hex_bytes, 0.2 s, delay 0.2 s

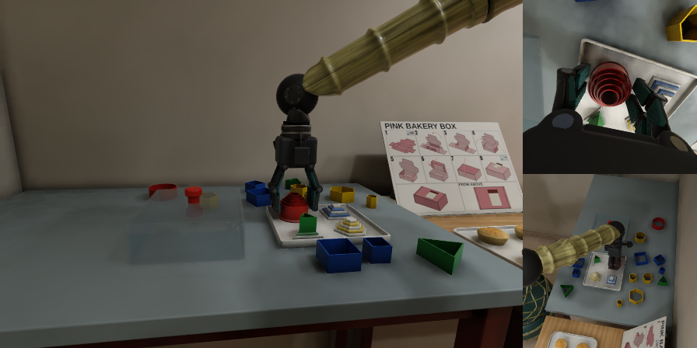R 75 193 588, 1 100 0, 99 -1 13, 71. Camera 233, 0 21 98, 100 -1 0

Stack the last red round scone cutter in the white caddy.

8057FA7858008008005D4
